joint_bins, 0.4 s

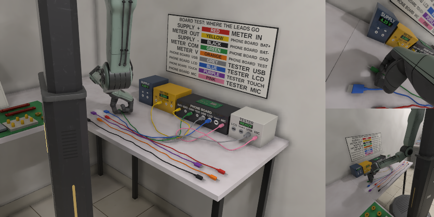R joints -90 6 75 -38 -77 96, 200 458 -2, -1 9 -100, 100 5 0, 0, tips 22 43 129, 25 64 131, 8 53 89, -13 49 80. Torso joints 801. Base. Camera -195 -1003 643, 36 85 -38, 93 -38 3

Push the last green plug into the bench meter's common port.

128 127 133 128 125 127 1 129 133 126 129 123 125 128 128 125 128 128 124 128 128 128 128
